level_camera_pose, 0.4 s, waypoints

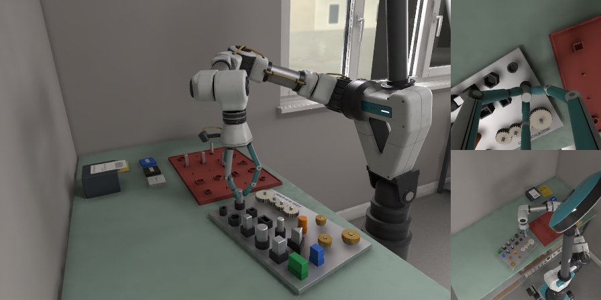R 16 397 742, 1 100 2, 46 -2 89, 16, tips 0 -13 199, 12 8 200, -13 8 199. Base. Camera 1301, -2 34 94, 100 5 0
R504599435501600502546498589016t500500500i500500500m500500500 B500500500

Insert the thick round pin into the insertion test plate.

R504601435501600501546498589001t500505499i492495497m508495497
